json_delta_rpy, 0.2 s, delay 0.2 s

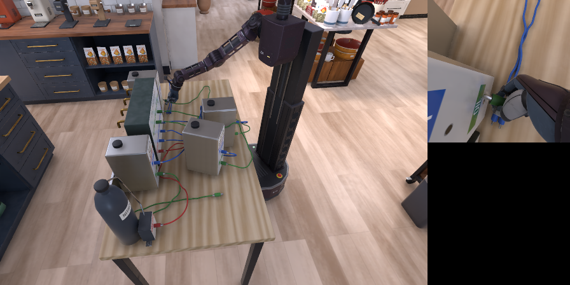R 635 -307 910, 74 37 -55, -29 -57 -77, 0, tips 11 35 102, 18 40 103, 6 38 52, -9 36 47, -18 36 43. Base. Camera 947 964 1830, -32 -62 -71, -88 47 0

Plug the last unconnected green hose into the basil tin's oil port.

{"arm": {"position": {"x": -0.5, "y": 0.1, "z": 0.4}, "thumb": {"thumb_x": 1.3, "thumb_y": 3.1, "thumb_z": -2.2}, "index": {"index_x": 1.3, "index_y": -3.4, "index_z": -2.3}}}
